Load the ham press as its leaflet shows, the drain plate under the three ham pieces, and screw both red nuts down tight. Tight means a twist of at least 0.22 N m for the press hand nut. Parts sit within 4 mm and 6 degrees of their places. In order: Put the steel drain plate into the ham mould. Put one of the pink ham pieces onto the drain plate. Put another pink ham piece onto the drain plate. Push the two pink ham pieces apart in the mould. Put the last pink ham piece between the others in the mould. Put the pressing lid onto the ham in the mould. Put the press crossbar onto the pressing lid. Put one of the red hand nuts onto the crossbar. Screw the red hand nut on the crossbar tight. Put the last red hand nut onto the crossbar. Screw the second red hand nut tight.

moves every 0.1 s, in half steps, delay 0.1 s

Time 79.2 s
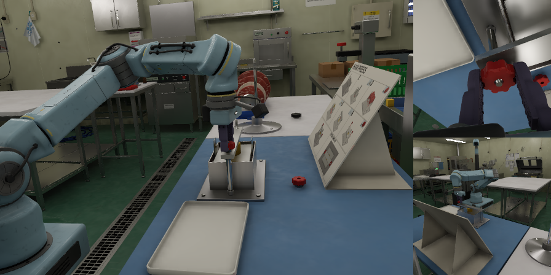C515 R505559435500600500538500592031e439510484

hold
R500502500500500500514
hold
hold
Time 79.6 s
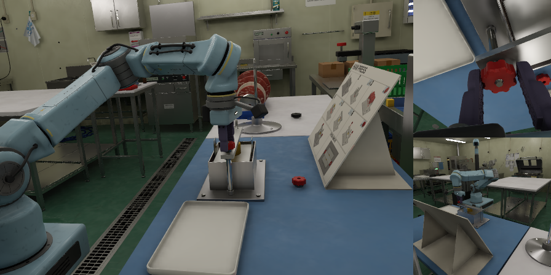C515 R505560435499600500538500592044e440511484

hold
hold
R498500495500494500500
R499500488500482500500
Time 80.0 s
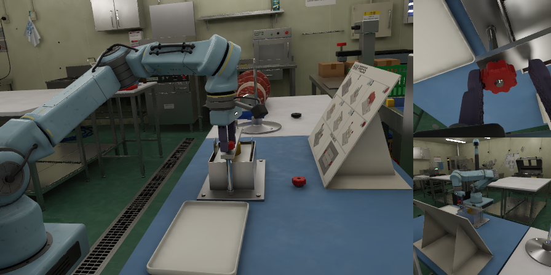C515 R505560435499600500537500593045e439510483

R507500490500448500500
R516500495500412500500
R519498499500398500500
R519498503500396500500e498448461
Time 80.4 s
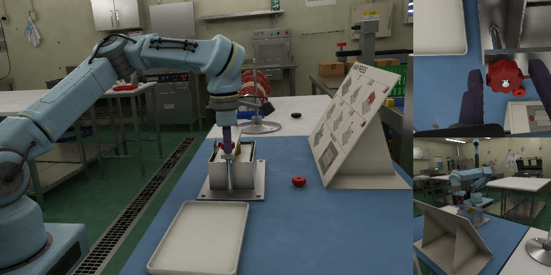C515 R507560434499600500480500598045e439500477

R517498507500396500500e500454462
R517500511500396500500
R513500514500396500500
R510500516500396500500
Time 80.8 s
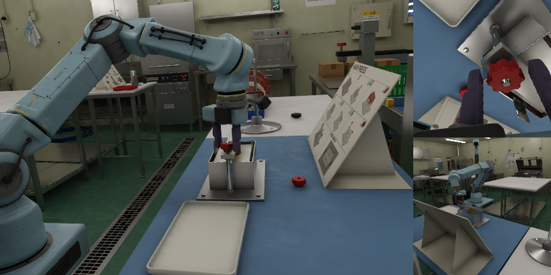C515 R511560436499600500416499554045e439490468

R506498519500394500500
R504498518500396500500
R501500521500398500500
R497500519500396500500
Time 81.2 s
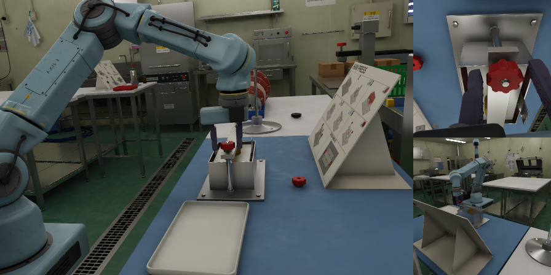C515 R512560440499600500403499477045e437481459

R491498518500396500500e491472466
R488498514500396500500
R486500513500394500500
R484500510500396500500
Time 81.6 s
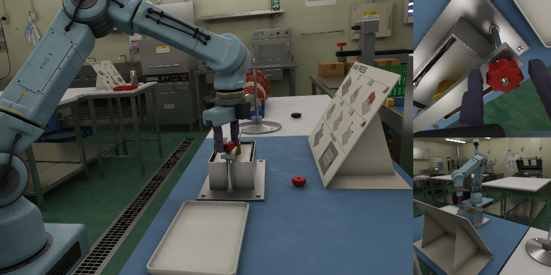C515 R509559443500600500449500414045e435475451

R480500508500396500500
R480500503500396500500
R481500497500396500500
R482500495500398500500
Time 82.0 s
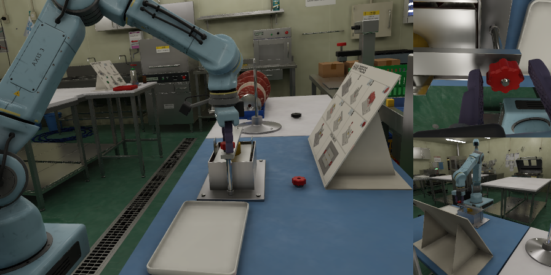C515 R505559444500600500526500404045e433470441

R483500493500396500500
R483500489500396500500
R488500485500396500500
R491498482500398500500
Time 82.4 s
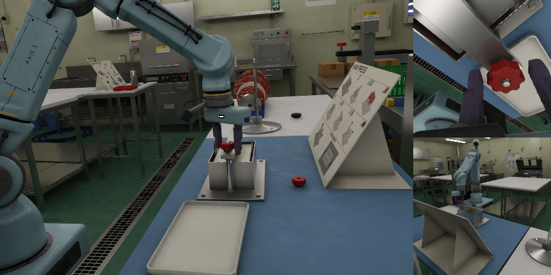C515 R502559442500600500587500451045e433466433

R494500481501396498500
R497500480501394498500
R501500480500394500500
R507500481500396500500
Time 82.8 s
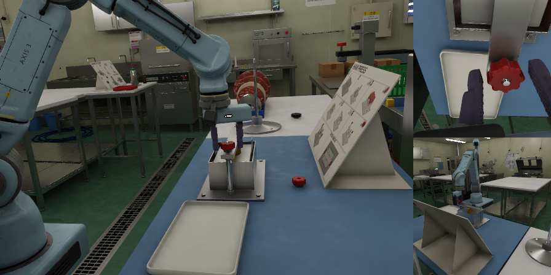C515 R501559438500600500595500530045e433465425

R511498483500398500500
R512498486500400500500
R513500496500416500500
R512502502500436500478e512506495
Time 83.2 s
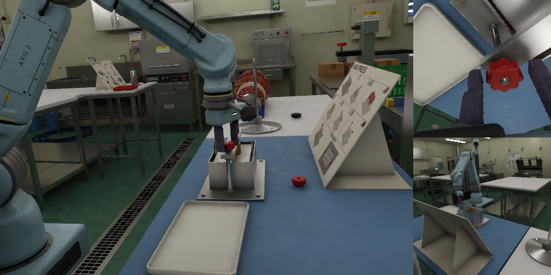C515 R504559435500600500551500586045e436465419

R509502505500466500500
hold
hold
hold
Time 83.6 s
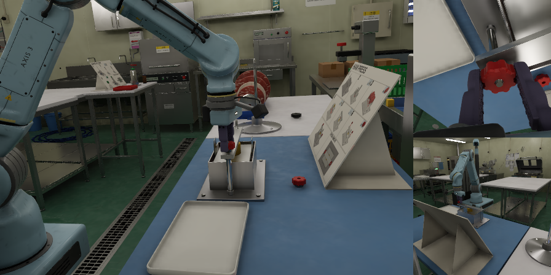C515 R505559435500600500537500593031e437466419

hold
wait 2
R495500504500544500500
R490500506500590500500
R490500511500604500500
